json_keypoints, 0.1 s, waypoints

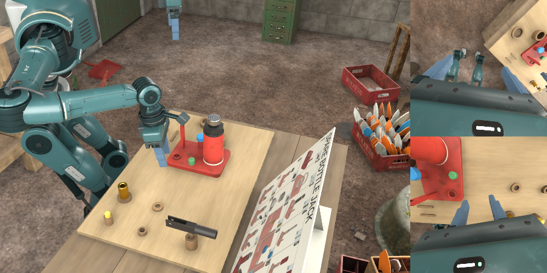R 332 -476 99, 15 -3 -99, -25 -97 0, 46. L 413 -54 287, 0 0 -100, 0 -100 0, 110. Base. Camera 296 -1338 828, 14 78 -61, 99 -17 0
{"right": {"points": [314.0, -471.7, 217.7, 340.2, -444.0, 99.3, 324.1, -507.7, 99.0]}, "left": {"points": [412.9, -54.0, 406.8, 412.9, -119.1, 286.9, 412.9, 10.9, 286.8]}, "base": [0.0, 0.0, 0.000]}

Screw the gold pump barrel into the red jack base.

{"right": {"points": [273.9, -497.1, 220.8, 295.1, -469.3, 101.4, 272.4, -530.9, 101.1]}, "left": {"points": [413.0, -54.1, 406.7, 413.0, -119.1, 286.7, 413.0, 10.9, 286.7]}, "base": [0.1, 0.2, 0.000]}
